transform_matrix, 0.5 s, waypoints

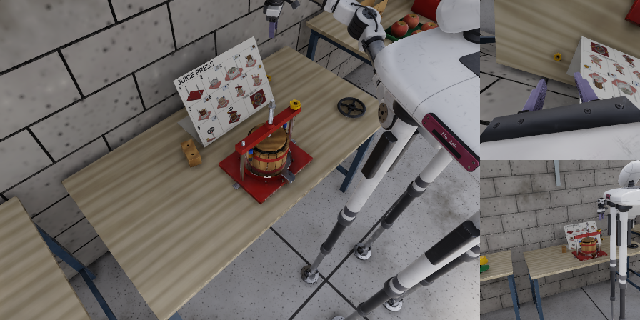R 877 116 1006, -1 -1 -100, -79 61 0, 54. Base. Camera -228 721 1806, 54 -22 -81, -38 -93 0
matrix: -0.611 -0.792 -0.010 0.877 -0.792 0.611 -0.008 0.116 0.012 0.003 -1.000 1.006; gripper: 0.054
base: 0.000 0.000 0.000

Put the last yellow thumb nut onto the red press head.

matrix: -0.337 -0.942 0.001 0.895 -0.941 0.337 -0.018 0.112 0.017 -0.007 -1.000 0.802
